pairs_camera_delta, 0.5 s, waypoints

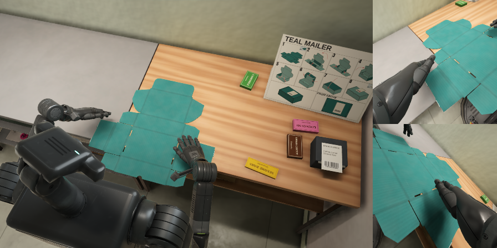R 5 157 1252, -7 41 91, -28 -88 38, 30, tips 55 104 75, 27 144 97, 4 153 102, -17 145 97, -40 123 85. L -386 21 1294, 26 72 65, -51 67 -55, 14, tips 56 -104 74, 25 -135 106, 4 -131 119, -13 -114 119, -40 -123 85. Base. Camera 1969, -4 -48 -88

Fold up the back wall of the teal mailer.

R: position x=-113 y=-2 z=+58 rotation rx=+14.0 ry=-14.3 rz=-25.0 thumb thumb_x=+0 thumb_y=+0 thumb_z=+0 index index_x=+0 index_y=+0 index_z=+0 middle middle_x=+0 middle_y=+0 middle_z=+0 ring ring_x=+0 ring_y=+0 ring_z=+0 | L: position x=+7 y=-55 z=-15 rotation rx=-29.4 ry=+10.4 rz=-14.2 grip=-1 thumb thumb_x=+0 thumb_y=+0 thumb_z=+0 index index_x=+0 index_y=+0 index_z=+0 middle middle_x=+0 middle_y=+0 middle_z=+0 ring ring_x=+0 ring_y=+0 ring_z=+0 little little_x=+0 little_y=+0 little_z=+0 | base forward=+0 left=+0 turn_left=+0.0
